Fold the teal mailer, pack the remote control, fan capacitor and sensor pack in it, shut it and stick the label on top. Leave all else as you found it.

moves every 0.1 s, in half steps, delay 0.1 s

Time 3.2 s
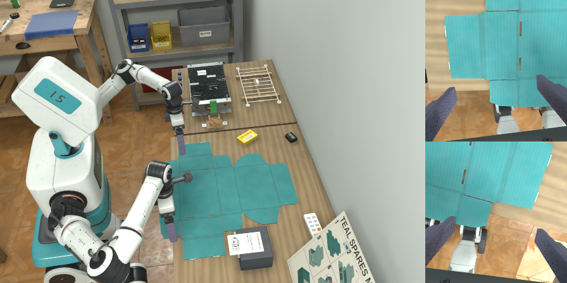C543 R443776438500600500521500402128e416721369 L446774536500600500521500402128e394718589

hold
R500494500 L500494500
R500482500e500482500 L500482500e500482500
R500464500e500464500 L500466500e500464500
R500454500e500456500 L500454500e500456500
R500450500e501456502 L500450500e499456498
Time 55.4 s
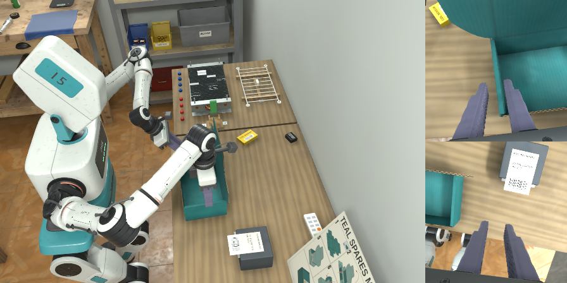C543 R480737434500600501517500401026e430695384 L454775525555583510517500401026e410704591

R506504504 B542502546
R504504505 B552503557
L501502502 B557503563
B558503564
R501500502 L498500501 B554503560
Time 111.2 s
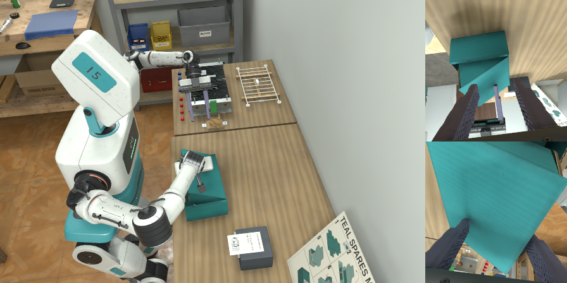C543 R462775496492581558402503483084e445703387 L469755548512564424599500516056e393728627

hold
R499516498
hold
hold
hold
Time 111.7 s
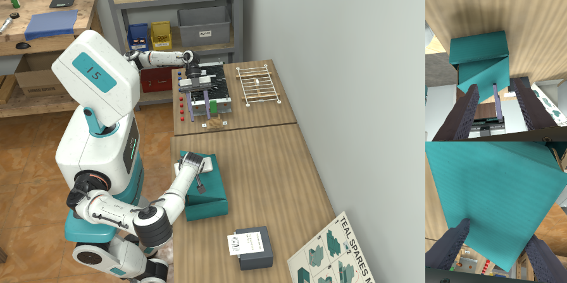C543 R462776496492581558402503483083e445703387 L469755548512564424599500516056e393728627

R499514498 L503502501
L504502500
hold
hold
hold
R489516494496500506519
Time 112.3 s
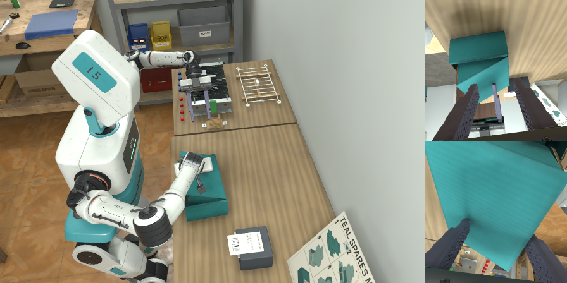C543 R462776496492581558402503483083e445703387 L469755548512564424599500516056e394728627

R479520492e500498500
R479524492e503500505
R484528494e507508506
R492532497e510514507
R497528499e510512507
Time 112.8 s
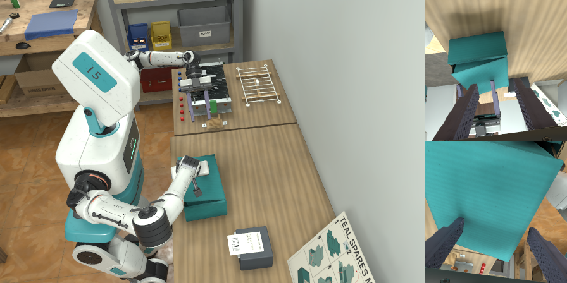C543 R458780495491582557402502482102e445703386 L470755548512564424599500516056e394728627

R499524498e507508506
R500518500
R499516498
R499516498
hold
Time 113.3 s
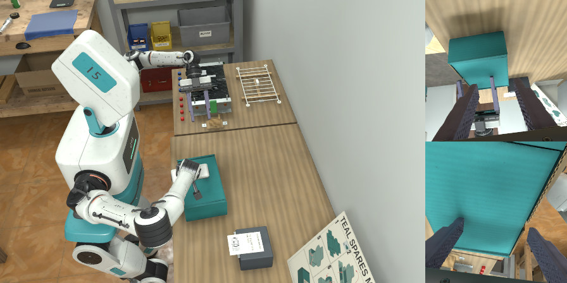C543 R458783495492581558402503483102e446704387 L469755548512564424599500516056e394728627

hold
R500482496
R499454494
R501456497
hold
hold
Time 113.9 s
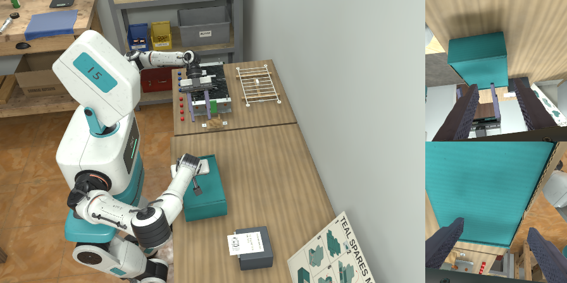C543 R458776494491582557402501483102e444702386 L470755548512564424599500516056e394728627

hold
B499500500
B490500500
B476500500
B463500500
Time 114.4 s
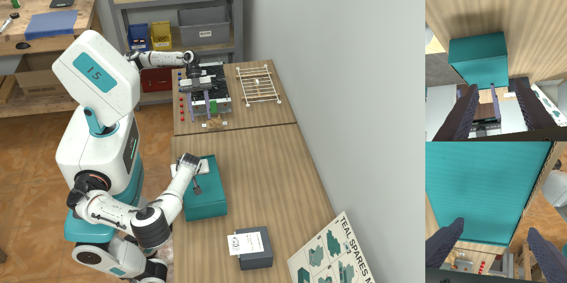C543 R456777494490582556402500482102e440703386 L467755548512564424599501516056e389728627

B459500500
B465500500
B481500500
hold
hold
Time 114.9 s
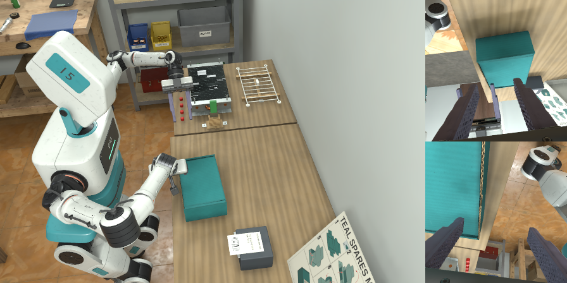C543 R438776494490582556402501483102e425702386 L450754549512564424599500516056e374728628

hold
hold
hold
hold
R517494455491506491460 L517512470507500501500
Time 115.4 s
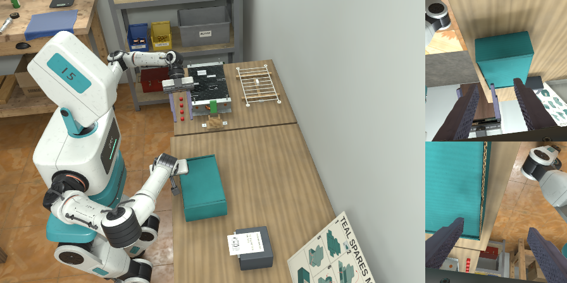C543 R439776494490582556402500482102e426702386 L451755549512564424599500516056e375728628

R534490412482512480460 L533524438514500502471
R544494396481516473460 L538528425517500503500
R547500397480516472500e437476454 L540528429517498503500
R550504399479516470460e442484461 L539528431516498501500
R553508400480516467468e446492463 L541526431516498501500
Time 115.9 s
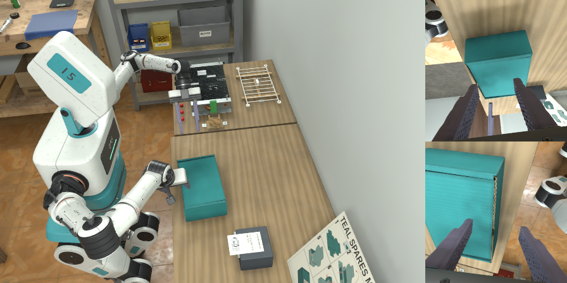C543 R448775473511589545402517492064e413697375 L459761534510573433599501516056e394727624

R554512402481514465500e452516458 L540528429516498501500
R555514404481512465500e460550452 L536526435516498501500
R554514402481512465500e458562453 L524516460
R556512401481512465500e456564458 L508504488504500498500
R555508404480510465500e457560465
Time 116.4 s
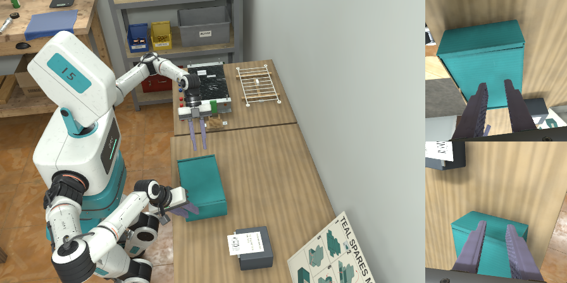C543 R463778446545585527412547499032e399706363 L468767517509582443599501517027e415725613

R557510405478508466500e461556472 L498500501
R563516411480504472500e469548481
R562522425483502477500 L500500500
R539516456489502485500
hold
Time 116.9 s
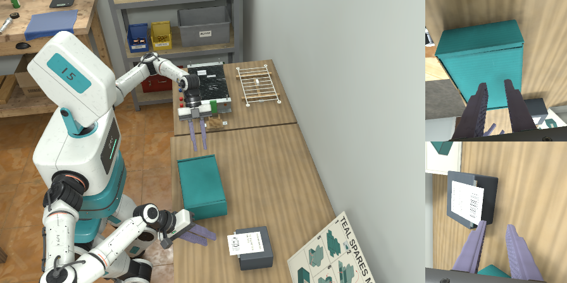C543 R479782422569572509428569493032e389720356 L468767517510582444599500517027e415724613

hold
hold
hold
hold
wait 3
R525508502
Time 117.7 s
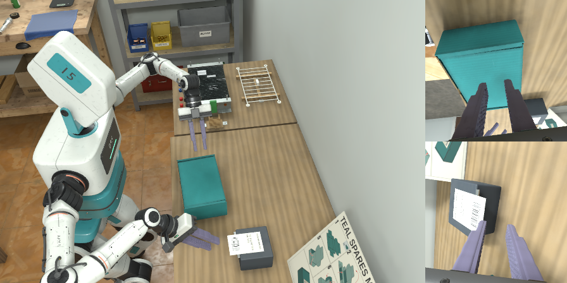C543 R481783420570571507430571493032e389720356 L468767517510582444599500517027e415724613

R550514503500502500500
R557514504 L500500500
R557508504500502500500
R557504504
R554500506
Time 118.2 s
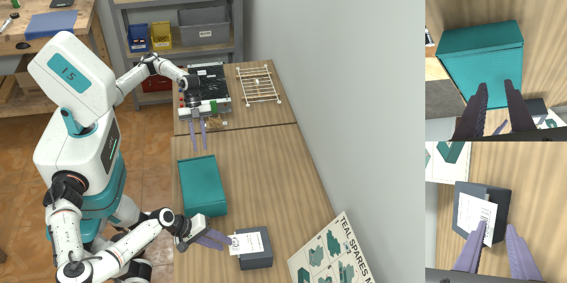C543 R492786421570571506430571493032e399718360 L468767517510582444599500517027e415724613

R532486503e519484513
R513472499
R506478499499500498468
hold
hold
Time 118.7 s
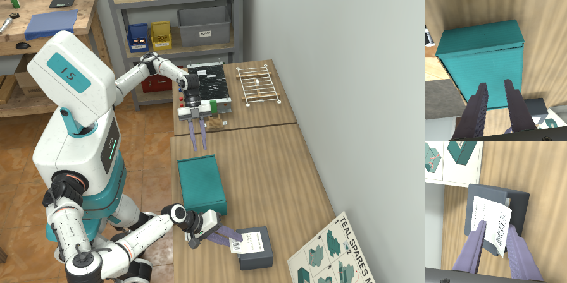C543 R500782422570571506429570493032e404715363 L468767517510582444599500517027e415724613

R499498498
hold
hold
hold
hold
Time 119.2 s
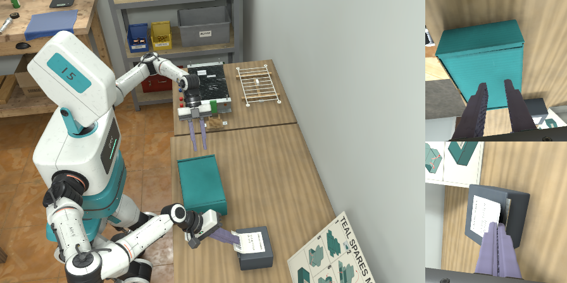C543 R500782421570571506430571493000e404715363 L468767517510582444599500517027e415724613

R496472500
R491442500
R487430500
R487434506
R483444534e502468508
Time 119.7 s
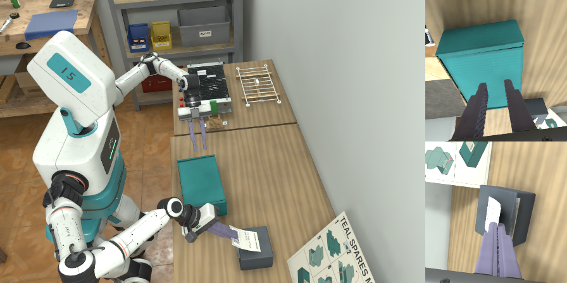C543 R498772421571571506430571493000e401712362 L468767517510582444599500517027e415724613

R476456566500498500500e522460523
R470474587498496501500
R467488595500496500500
R465492596500496500500
R462492595500496500500e549466552
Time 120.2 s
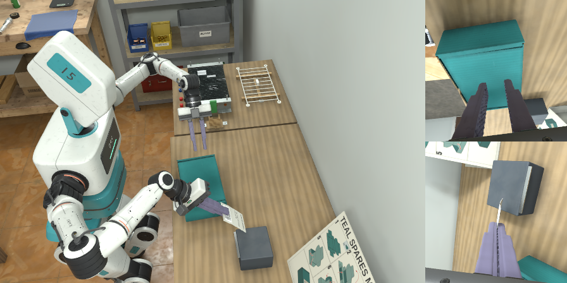C543 R491762439570571508430571492000e408703369 L468767517510582444599500517027e415724613

R462490595503496501500e545462559
R462488595503496501500e543464564
R461486593e542466571
R461484593500496500500e538466577
R462484595e534466583
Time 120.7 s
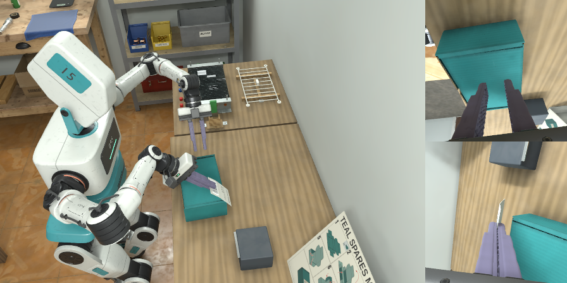C543 R480759465570571510430571490000e421694386 L468767517510582444599500517027e415724613

R462488595500496500500e531470591
R465494596e529476595
R471498590e523482593
R482500557
hold
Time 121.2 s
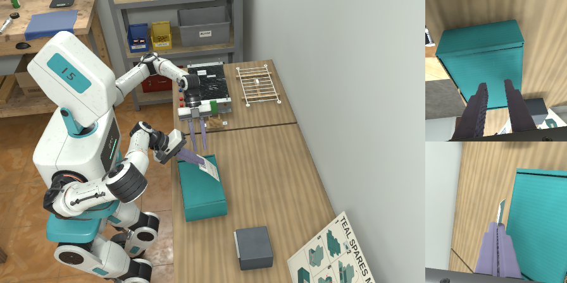C543 R471756491570571512430571488000e429686412 L468767517510582444599500517027e415724613

hold
hold
hold
hold
hold
R502500499
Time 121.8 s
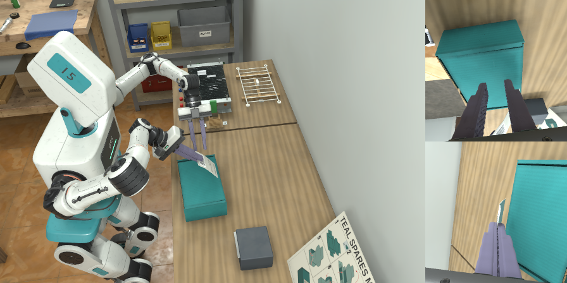C543 R470756493570571512430571488000e429686414 L468767517510582444599500517027e415724613

hold
hold
hold
R492530497
R484558494
R478552495
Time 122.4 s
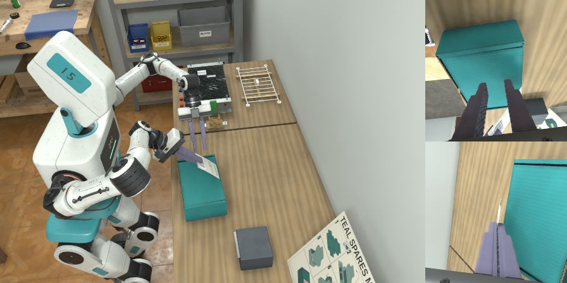C543 R469760493570571512430571488000e430687414 L468767517510582444599500517027e415724613

R474532497 L500502496
R471528496 L504506471
R475532494 L512514444
R480538494 L515518432e548496460
R481540498 L512518431e546492457
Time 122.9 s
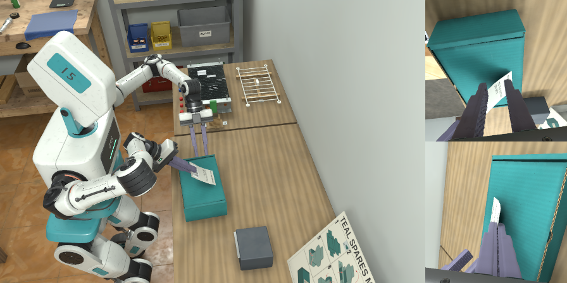C543 R462770492570571512430571488000e433691417 L470769509510582444599500517027e420725610

R487536500 L513520432
R493532499 L513524437
R495524498 L509538452
R496516500 L505550469
L502546486
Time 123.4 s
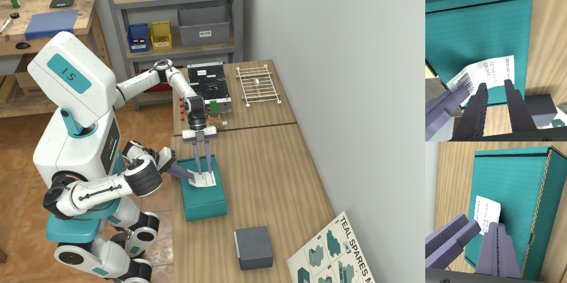C543 R459779491570571512430571488000e436695421 L473777493510582444599500517027e431725598

L502534495
L500518500
hold
hold
hold
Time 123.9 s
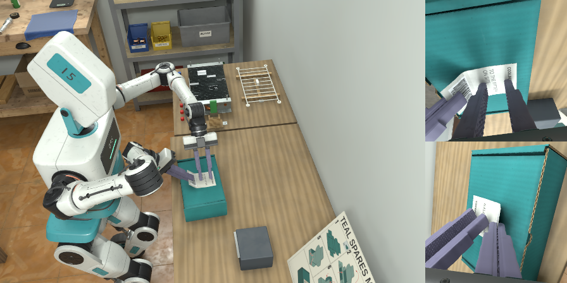C543 R459780491569571512430570488000e437696422 L473782492510582443599500517027e432728597

R500500500500500500500
hold
hold
hold
R500498500500500500512
hold
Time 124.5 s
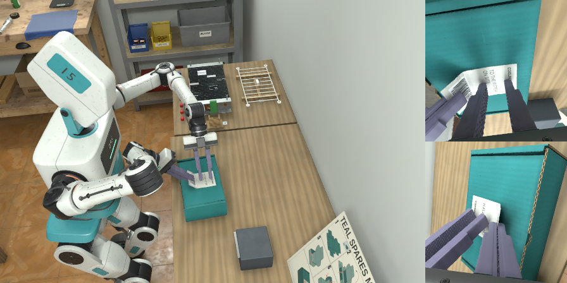C543 R459780491569571512430570488000e437697422 L473782492510582443599500517027e432728597

hold
hold
hold
R488490499 L501510502502500495500
R478474495 L501510502503500488500
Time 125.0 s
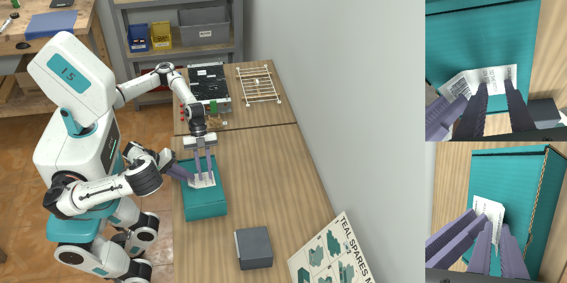C543 R459780491569571512430570488012e437696422 L473782492510582443599500517027e432728597

R478464477 L501510502503500488500
R488462455
R507462435499500507500 L498500501
R526462418497500517540 L494486501
R533464410497500521540e435500365 L481480498502500499500
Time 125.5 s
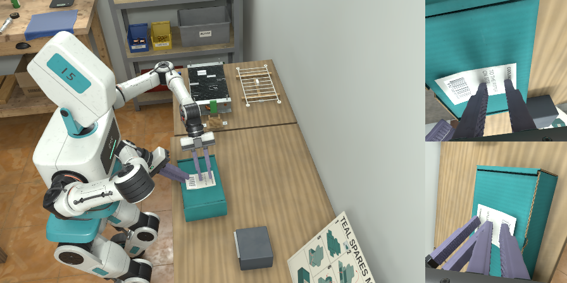C543 R456771482568572511429569488012e431691409 L473782492516581444598493517027e431727598

R537468408497500521540e432510382 L464486494
R540476406495500522540e438522403 L460500494
R542484406495500522531e446528421 L467508495
R542486406495500522500e454526440 L480516496
R540488406495500522500 L492524497
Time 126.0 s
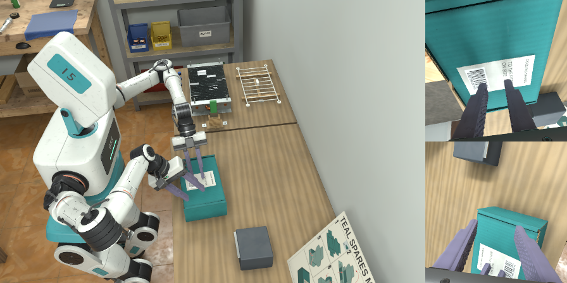C543 R466763457551585509416552486060e414695378 L465780491516582445598492517027e430726599

R529492434496500515500 L497520499
R512498473 L498512501
hold
hold
hold
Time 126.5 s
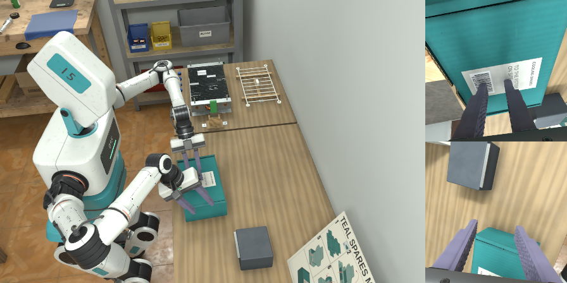C543 R472761443541591508410542485060e409699371 L464782490516581444598492517027e430727600

hold
R501500502
hold
hold
L495478522
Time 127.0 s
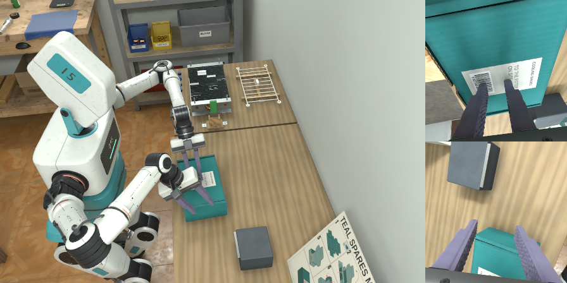C543 R472761443541591507411542485060e409699372 L464782490516581444598492517027e430727600

L491446546503500501533
L486438570
L479456587
L480466595
L479470598e414496557
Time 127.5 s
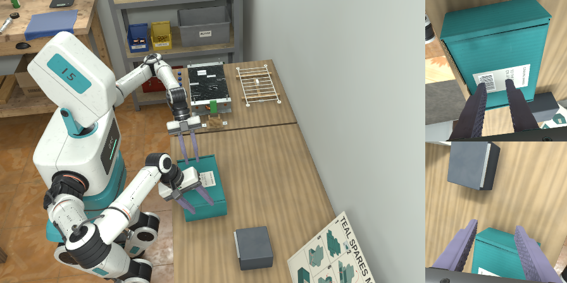C543 R472761443541591507411542485060e409699372 L460771507516582445598492517042e419724610

R500500500 L479470598
L478470596
L478470596
L480472591
L487482557
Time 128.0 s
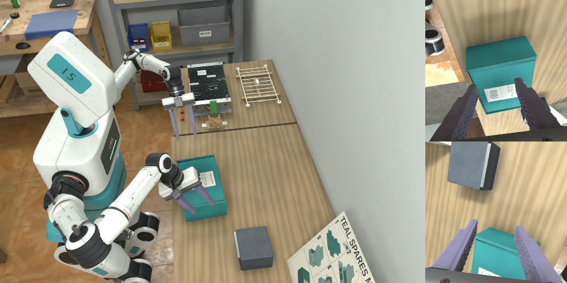C543 R472761443541591507411542485060e409699372 L453762536516581444598492517060e391726625

L496494520
hold
hold
hold
hold
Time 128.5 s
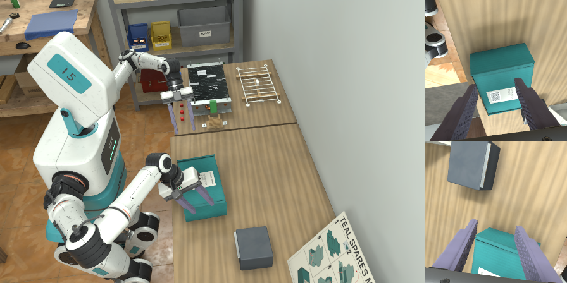C543 R472761443541591507411542485060e409699372 L453761538516582445598492517060e389726625

hold
hold
hold
hold
hold
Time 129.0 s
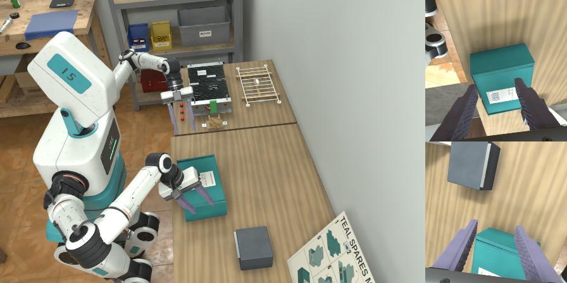C543 R472761443541591507411542485060e409699372 L453761538516582445598492517060e389726625

done
